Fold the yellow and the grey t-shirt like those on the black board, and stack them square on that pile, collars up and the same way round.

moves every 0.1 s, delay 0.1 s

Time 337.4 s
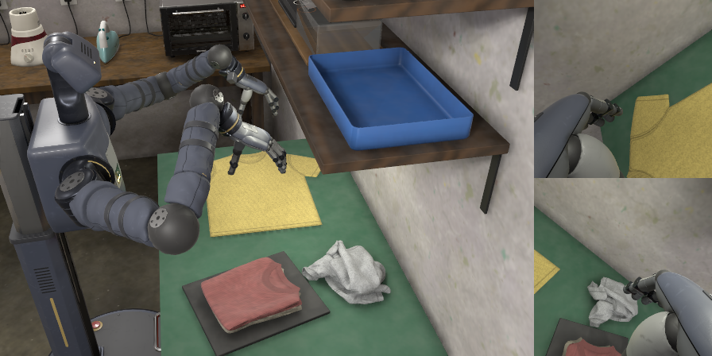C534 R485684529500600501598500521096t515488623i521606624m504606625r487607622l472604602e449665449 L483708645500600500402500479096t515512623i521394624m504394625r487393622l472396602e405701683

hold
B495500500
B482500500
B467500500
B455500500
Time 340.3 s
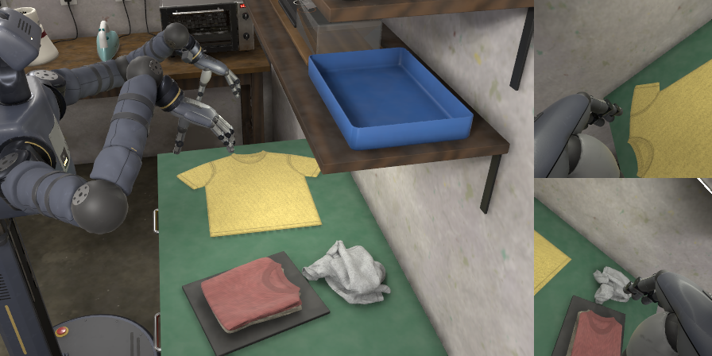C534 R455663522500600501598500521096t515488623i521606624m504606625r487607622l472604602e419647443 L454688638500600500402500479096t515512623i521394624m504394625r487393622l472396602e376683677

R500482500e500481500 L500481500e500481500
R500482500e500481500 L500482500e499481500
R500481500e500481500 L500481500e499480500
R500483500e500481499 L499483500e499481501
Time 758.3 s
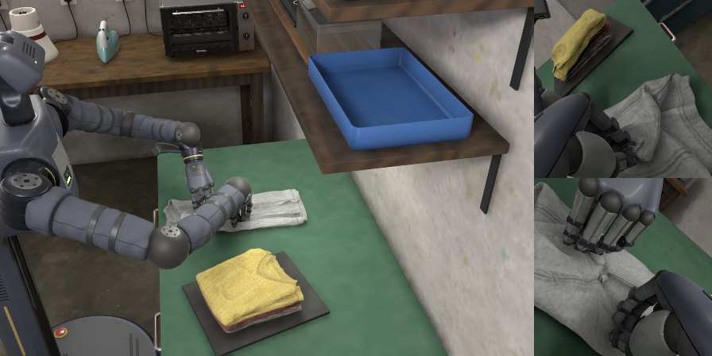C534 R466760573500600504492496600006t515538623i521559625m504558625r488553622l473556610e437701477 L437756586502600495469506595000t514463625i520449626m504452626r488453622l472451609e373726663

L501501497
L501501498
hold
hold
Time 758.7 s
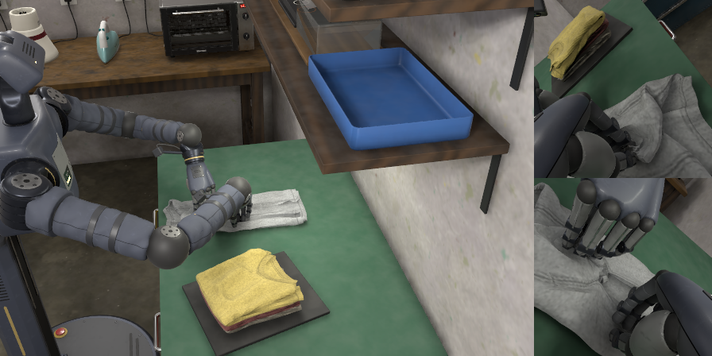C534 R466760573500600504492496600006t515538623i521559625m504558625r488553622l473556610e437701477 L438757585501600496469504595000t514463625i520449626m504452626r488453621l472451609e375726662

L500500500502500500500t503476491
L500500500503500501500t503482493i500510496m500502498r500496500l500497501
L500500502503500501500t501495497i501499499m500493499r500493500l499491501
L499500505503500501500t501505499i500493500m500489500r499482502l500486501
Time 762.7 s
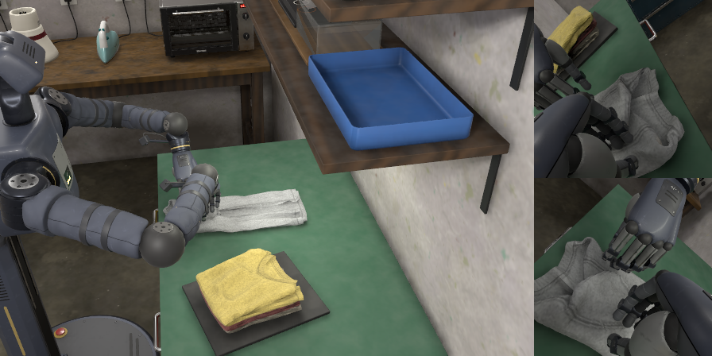C534 R442750570500600500487500599015t515532624i521562625m504561625r488562622l472564610e437692469 L426754597500600500468500595014t515468624i521439625m504438625r487438621l473436609e363721672

R475505499 L499506500
R479509500 L499506500
R485511500 L499508500
R492514500 L500509500
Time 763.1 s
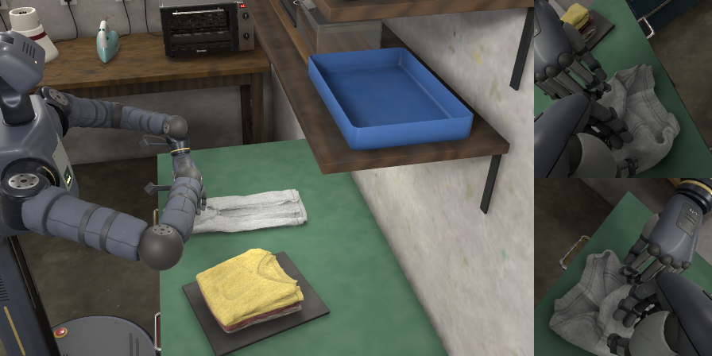C534 R433753570500600500487500599015t515532624i521562625m504561625r488562622l472564610e436692468 L425757598500600500468500595014t515468624i521439625m504438625r487438621l473436609e362722672

R497515500 L500509500
R500513500 L500508500
R500511500 L500506500t500498500i500501500r500506500l500505500
R500506500 L500503500t501494498i500503499m500502499
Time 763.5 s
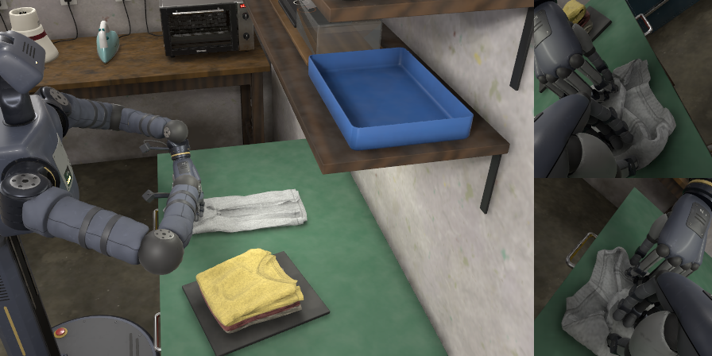C534 R431758570500600500487500599015t515532624i521562625m504561625r488562622l472564610e436696468 L425760598500600500468500595014t515468624i521439625m504439625r487438621l473436609e361723671

R500502500 Lt501491498i500504499
Rm499501501 Lm500502500l500502500
Lt500496499
Rm499502501 Lt499500500r500501500l500501500
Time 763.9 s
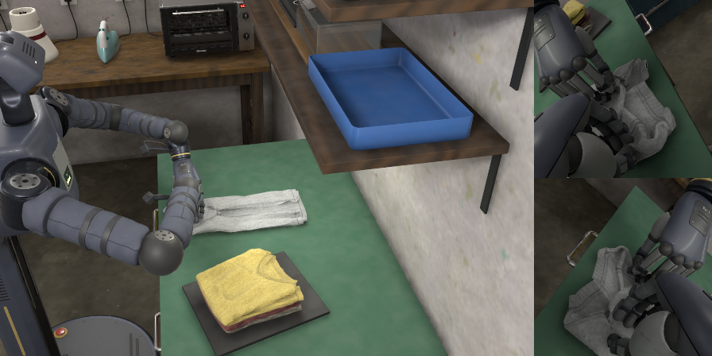C534 R431759570500600500487500599015t515532624i521562625m504561625r488562622l472564610e436696468 L426760597500600500468500595004t516460622i521442624m504441624r487443621l472442609e361723671

R500500499 Lt500502501r500502500l500501500
R500500498m500501501 Lt500503501i500500501l500501500
R501500496 Lt500503501l500501500
R501500494 Lt500503501i500499501l500501500
R501500494m501500500 Li500499500r500501500l500501500
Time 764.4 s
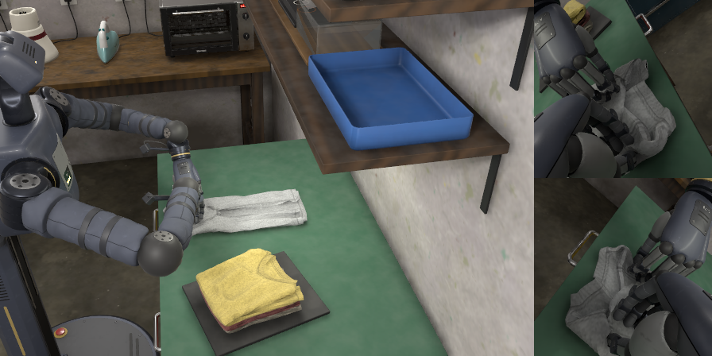C534 R431759569500600500487500599015t515532624i521562625m503562626r488562622l472564610e435696467 L426760597500600500468500595006t515463623i521442625m504441625r487445621l472443609e361723671

R501501494
R501501494 Ll500501500
R501500494m500499499
R500500495 Lt500501500
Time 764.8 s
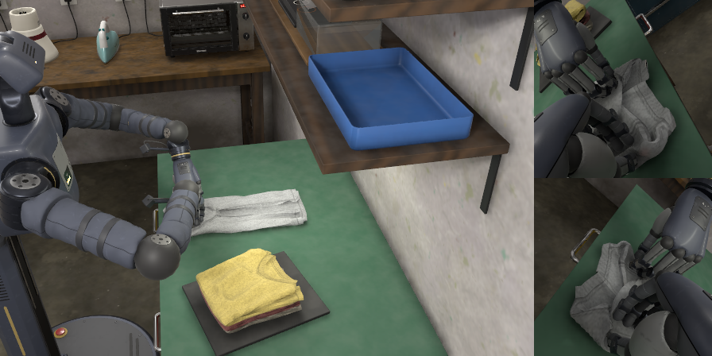C534 R432760566500600500487500599015t515532624i521562625m504562626r488562622l472564610e434696465 L426760597500600500468500595008t515465624i521442625m504441625r487446621l472444609e361723671

R500500496
R501500497
R501500498 Lm500500501
hold
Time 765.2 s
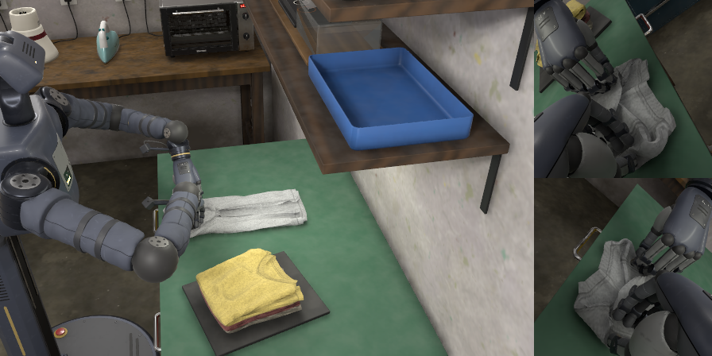C534 R432759564500600500487500599015t515532624i521562625m504561625r488562622l472564610e433696463 L426760597500600500468500595009t515466624i521442625m504441625r487446621l472444609e361723671

hold
hold
R500500500
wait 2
R500499500e501495500 L500501501
R500494500e501491500 L500496501e500492502
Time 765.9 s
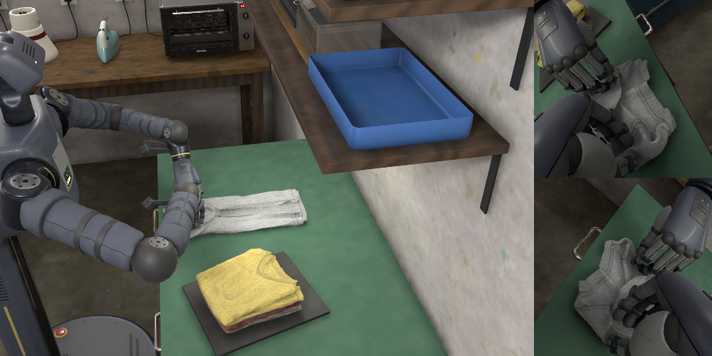C534 R432759564500600500487500599015t515532624i521562625m504561625r488562622l472564610e433696463 L426760597500600500468500595009t515466624i521442625m504441625r487446621l472444609e361723671

R500486500e500486500 L500488501e500484502
R500479500e500480500 L500480500e500479501
R500474500e500477500 L499474499t500502501i500497501m500498500r500492500l500493500e501477500
R500474500e500477500 L499474499e501477500
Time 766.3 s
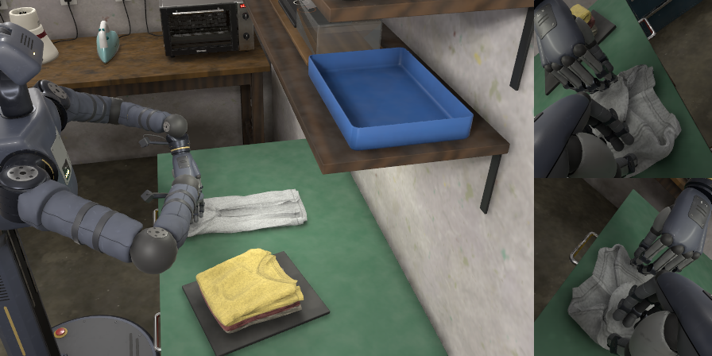C534 R432752564500600500487500599015t515532624i521562625m504561625r488562622l472564610e434690462 L426754598500600500468500595010t515466624i521442625m504441626r487446621l472444609e361717672

R500478500e500478500 L500478500l500493500e500478500
R500479500e500478500 L500479500t500501500i500499500e500479500
R500480500e500479500 L500480500e500480500
R500483500e500482500 L500482500e499481500
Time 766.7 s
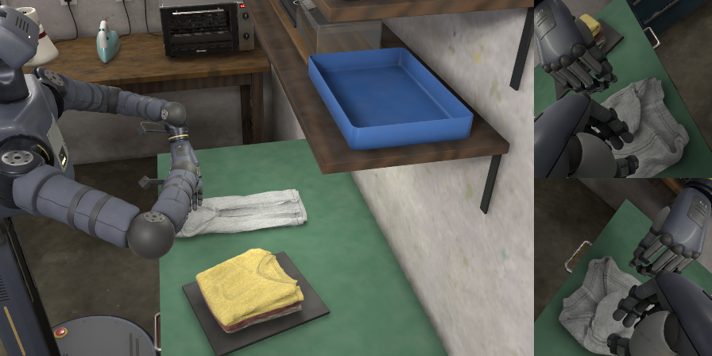C534 R432742564500600500487500599015t515532624i521562625m504561625r488562622l472564610e434680462 L425743598500600500468500595014t515468625i521439626m504439626r487438621l472436609e361707672

R500490500e500486501 L500489500e498485499
hold
hold
hold
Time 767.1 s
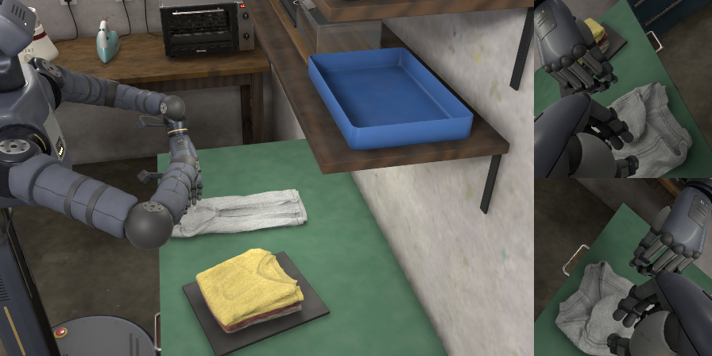C534 R432738564500600500487500599015t515532624i521562625m504561625r488562622l472564610e434674463 L425740598500600500468500595014t515468625i521439626m504439626r487438621l472436609e361701672

hold
hold
R505499500500503500500t500492500i500508500m500508500r500509500l500508500 L505499501499497500500t500507500i500493500m500493500r500493500l500493500
R511499500501507500500t500491500i500509500m500510500l501508500 L511500502499494500500t500509500i500491500m500490500r500491500l500490500
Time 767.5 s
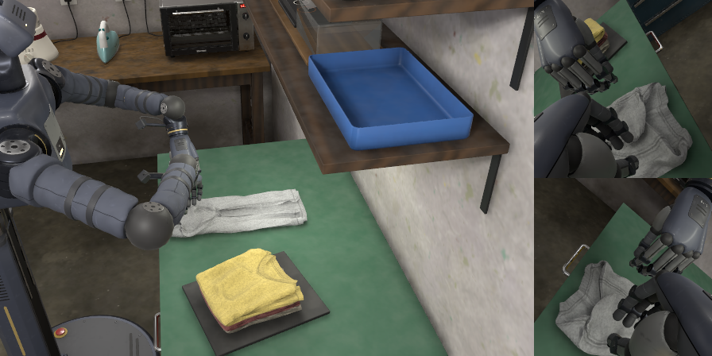C534 R432738564500600500487500599015t515532624i521562625m504562625r488562622l472564610e434674463 L426740598500600500468500595015t515468625i521438626m504439626r487438621l472436609e361702672

R518500501501511501500m500508500r500508500l500508499 L517500503499490501500r500492500l500492500
R523501501501514502500 L521500505499488501500
R526501502501515502500 L524500505498487500500
R526501502501514501500 L524500505498487500500
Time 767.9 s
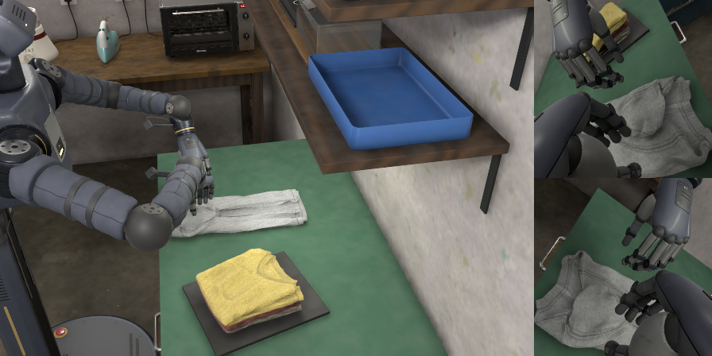C534 R441738564498600502505499600033t515523624i521571625m504571625r488571622l472573609e433675462 L434740599499600498454501589032t515477625i521430626m504429626r487429621l472427609e363702670

R526501503502514501500 L525500505498487501500
R526501503502514501500 L525500505498487501500
R526501502502514501500 L525500505498487501500
R527501502502514501500e502501505 L526500505498487500500
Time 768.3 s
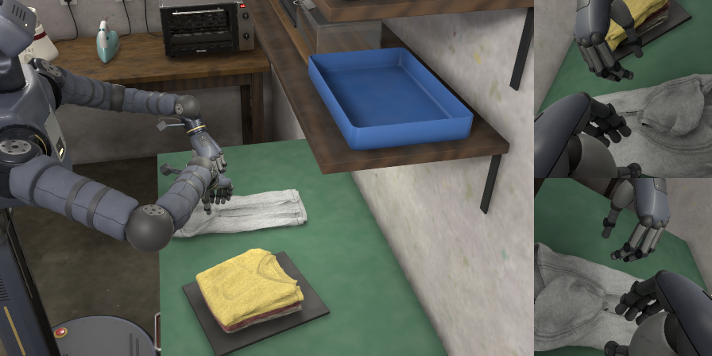C534 R452739566496600505526497596033t515523624i521571625m504571625r488572622l472574609e433676463 L445740602498600494437503577033t515477624i521430626m504429626r487429622l472427609e366704668

R527501504502514501500e503500507 L527500505498487500500
R527501505502513501500 L527500506498487500500
R528502505502513502500 L527500505498488500500
R528503505502513502500 L527501505498488501500
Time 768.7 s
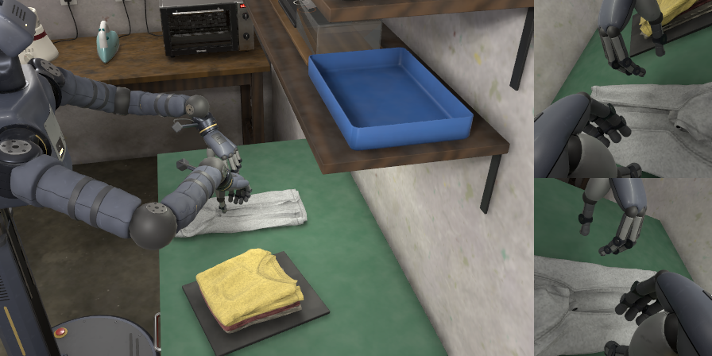C534 R464740568495600508546495589033t515523624i521571625m504571625r488572622l472574609e434677466 L457740604499600490423505563033t515477624i521430626m504429626r487429622l472427609e371705664

R528503505502513501500 L528501505497488501500
R528503505502513501500 L529502505497487500500
R528503506502514501500 L529504505498487500500
R529504506502514501500 L530504505498488500500
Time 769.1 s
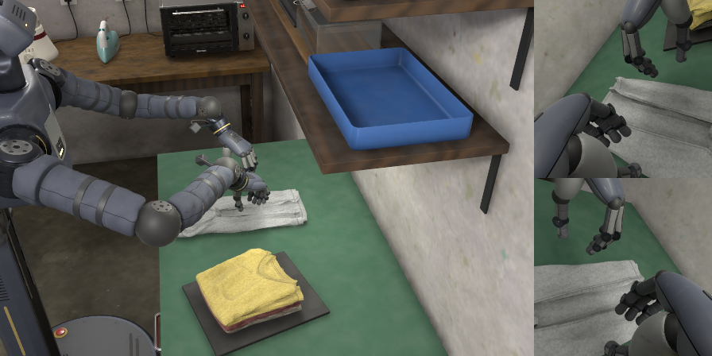C534 R477741570494599512563494577033t515523624i521571625m504571625r488572622l472574609e436679471 L469741606500599486412506547033t515477625i521430626m504429626r487429622l472427609e377706660

R530505506503513501500e504504517 L531504504497488500500
R530506506503513501500 L531506503497487500500
R530506506503514501500 L531506503497487500500
R530506507503514501500 L531506504497487499500
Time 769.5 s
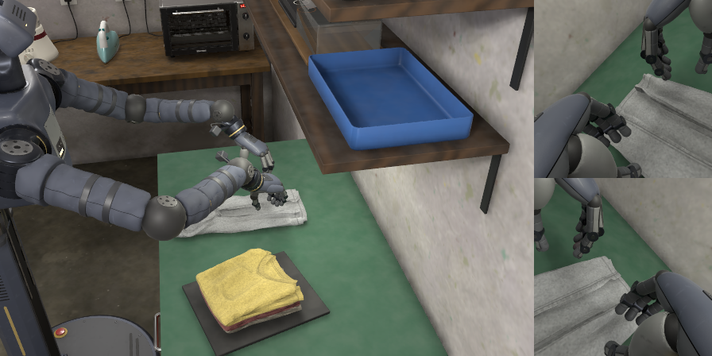C534 R490743574495598518578493563033t515523624i521571625m504571625r488572622l472574609e437682479 L483743608502598482405507529033t515477625i521430626m504429626r487429622l472427609e384706653

R530506507503513500500 L532507504497487499500
R530507508503513500500 L533507503497487500500
R528507507503512501500 L530507503497488500500
R524505506503511501500 L526506502498490499500
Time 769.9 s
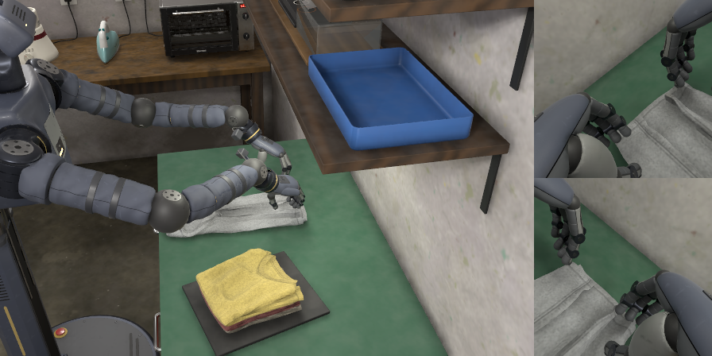C534 R504746577497597523589492545033t515523624i521571625m504571625r488572622l472574609e437685489 L497746610505597477401508510033t515477625i521430626m504429626r487429622l472427609e392705644

R518504505502508500500 L519505502499492499500
R512503504501505500500 L513502501499495499500
R506501502500503500500 L506501501499497500500
hold
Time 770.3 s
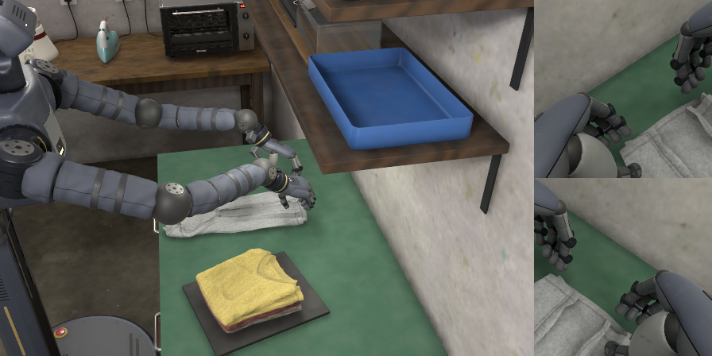C534 R511748579499597526593492535033t515523624i521571625m504571625r488572622l472574609e437687498 L505748610509597475400509500033t515477625i521430626m504429626r487429622l472427609e398703637

R500499500500500499500
hold
L500500500
hold
R500501500
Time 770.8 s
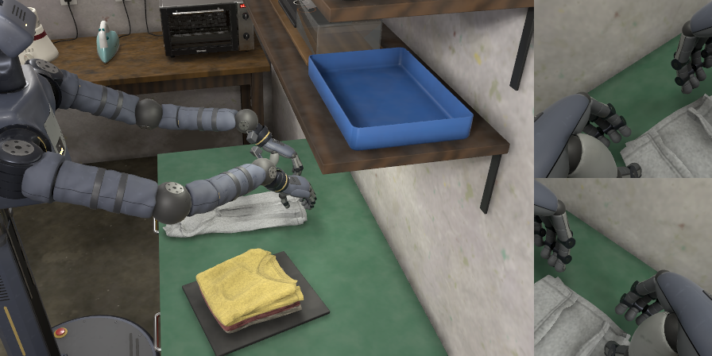C534 R511748579500597526593491535033t515523624i521571625m504571625r488572622l472574609e437687499 L505748611508597475400508499033t515477625i521430626m504429626r487429622l472427609e398703636

R501503499500501501500 L502502499
R502505499 L504504498500501501500
R504507499500501502500 L505508497500502502500
R505510498500501503500 L506510497500501503500
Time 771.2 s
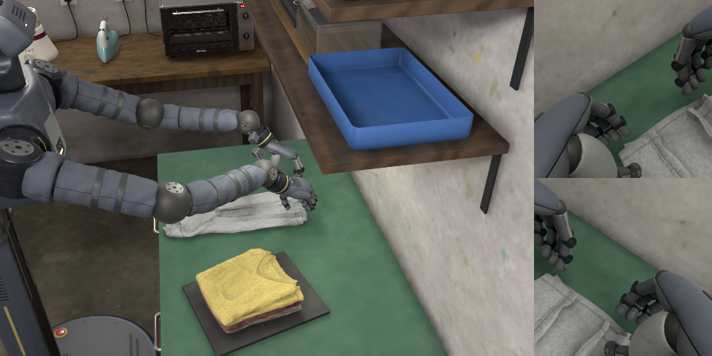C534 R512750579499597526594492534033t515523624i521571625m504571625r488572622l472574609e437687500 L506750610507597475400507500033t515477625i521430626m504429626r487429622l472427609e399702635

R504512498499501503500 L507511497500501503500
R503512499499501503500 L506511497500501502500
R503511499500501503500 L503512499499501503500
R502511500500500502500 L502512500499500503500
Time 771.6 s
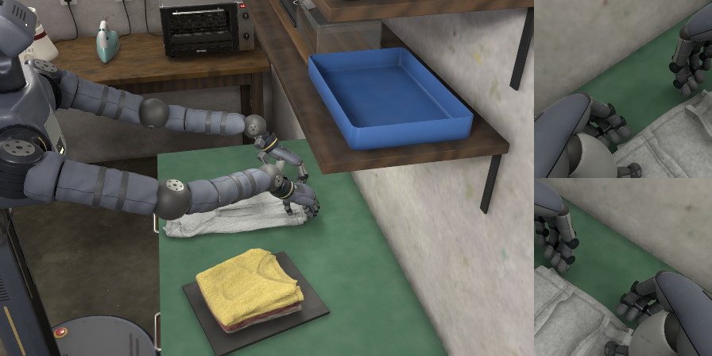C534 R513755579494597525595497533033t515523624i521571625m504571625r488572622l472574609e436689505 L509755609503597475400503502033t515477625i521430626m504429626r487429622l472427609e404699628

R501511500499500502500 L502511500500500502500
R501510500499500502500 L501510500500500502500
R501508500500500502500 L500507500
R500506500 L500505500500500501500
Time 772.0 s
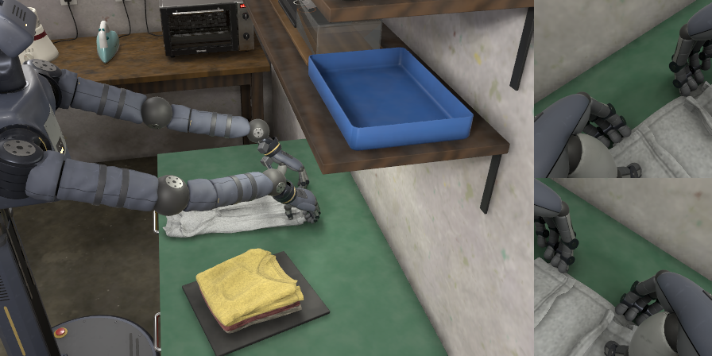C534 R514759578491597524595501533033t515523624i521571625m504571625r488572622l472574609e434691511 L509759609499596473400499502033t515477625i521430626m504429626r487429622l472427609e408694621

hold
hold
hold
Rt500504500i500496500m500496500r500496500l500495500 L499503500t500494500i500505500m500504500r500504500l500505500
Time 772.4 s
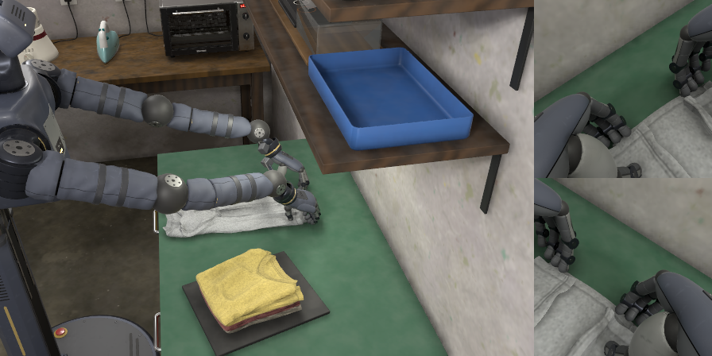C534 R514760579491596525595501533033t515523624i521571625m504571625r488571621l472574609e433691513 L509760609499596473400499502032t515477625i521430626m504429625r487429622l472427609e410691618

R499502500t500505500i500495500r500495500l500494500 L498503500i500506500r500505500
R498502500i500495500m500496500 L497503500t500494500i500506500m500505500r500505500l500505500
R497502499t500504500i500495500m500496500r500495500l501495500 L497502500t500495500i500507500m500504501r500505500l500505500
R497502499t500504500i500495500m500496500r500495500l500495500 L496502500t500495500i500506500m500504501r500505500l500505500
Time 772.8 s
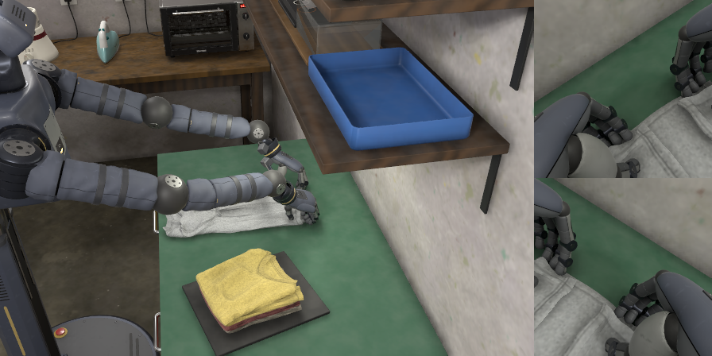C534 R514760579491596525595501533024t515527624i521566625m504567625r488567621l472568609e434691513 L509760609499596474400499502022t515471625i521436626m504433625r487434622l472432609e409693620

R497502499i500495500m500496500r500495500 L496503500t500495500i500507500m500505500r500505500l501505500
R497502499t499504500i500495500m500496500r500495500l500496500 L496503500t500495500i500507500m500506500r500505500l501505500
R497502499t499504500i500495500m500496500r500495500l500496500 L496503500t500495500i500507500m500506500r500505500l500505500
R497502499t500504500i500494500m500495500r500495500l500496500 L496503500t500494500i500508499m500505500r500505500l500505500
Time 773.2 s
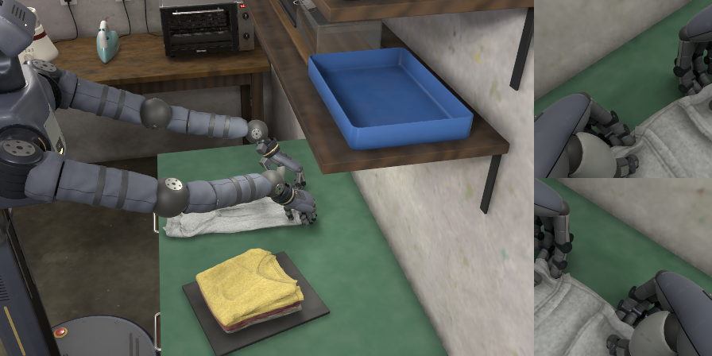C534 R513760578491596525595501533015t515531624i521560626m504562625r488561622l472562609e434691510 L508760608499596474400499502011t515466625i521444626m504438626r487440622l473439609e407696623

R497502499t500505500i500494500m500495500r500495500l500496500e502497496 L496503500t500494499i500508498m500506499r500505500l500505500
R497502499t500505500i500494500m500495500r500495500l500496500e502497496 Lt500493499i500507498m500506499r500505500l500505500
R497502499t500505500i500494499m500495500r500495500l500496500e501501495 L497503501t500492500m500505500r500505500l500505500
Rt500505500i500493499m500495500r500495500l500496500e500502496 Lt499497499m500505500r500505500l500505500
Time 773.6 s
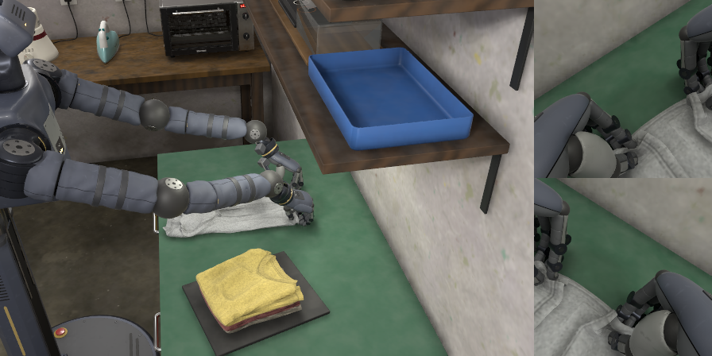C534 R511760578491596525595501533005t515535625i521553626m504557625r488555622l472557609e435691509 L507760608499596473400499502003t516464625i522449626m504443625r487446622l472445609e406697624

Rt500506500m500495500r500495500l501495500 Lt500494498i499503499m500501499r500506500l500505500
Rt500507499m500494499r500495500l501495500 Lt500486495i498508497m500504498
Rt500505499m500494499r500496500l500495500 L498504500t502476491i498512495m500505497
Rt500508498m500498499 Lt503471488i498515494m500507497
